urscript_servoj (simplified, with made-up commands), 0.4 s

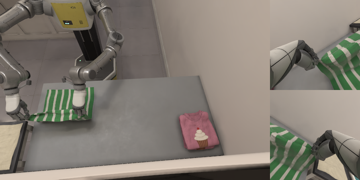R joints 93 48 -95 76 60 -43 69, 889 -186 999, 22 5 -97, 97 1 22, 0, tips 18 48 131, 23 63 135, 6 61 135, -11 57 132. L joints 81 36 -50 54 -130 61 -144, 884 119 1000, 22 -5 -97, -97 -1 -22, 0, tips 19 -49 131, 24 -61 135, 7 -59 134, -11 -55 132. Torso joints 630. Base. Camera 1181 397 1844, -44 6 -89, 7 100 3
right: servoj([1.6314, 0.8302, -1.6639, 1.3190, 1.0454, -0.7445, 1.2055])
right: rq_move(255)
right: set_thumb([0.018, 0.048, 0.131])
right: set_index([0.023, 0.063, 0.135])
right: set_middle([0.006, 0.061, 0.135])
right: set_ring([-0.011, 0.057, 0.132])
left: servoj([1.4069, 0.6221, -0.8652, 0.9450, -2.2679, 1.0597, -2.5210])
left: rq_move(255)
left: set_thumb([0.019, -0.049, 0.131])
left: set_index([0.024, -0.061, 0.135])
left: set_middle([0.007, -0.059, 0.134])
left: set_ring([-0.011, -0.055, 0.132])
set_torso([0.630])
set_base([0.000, 0.000, 0.0000])

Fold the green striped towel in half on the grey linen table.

right: servoj([1.6299, 0.8069, -1.6615, 1.2696, 1.0679, -0.7340, 1.1732])
right: set_thumb([0.021, 0.074, 0.119])
right: set_index([0.022, 0.044, 0.127])
right: set_middle([0.006, 0.052, 0.130])
left: servoj([1.4178, 0.6030, -0.8626, 0.8931, -2.2629, 1.0391, -2.5488])
left: set_thumb([0.021, -0.073, 0.118])
left: set_index([0.021, -0.041, 0.126])
left: set_middle([0.006, -0.050, 0.130])
set_base([-0.009, 0.000, 0.0001])
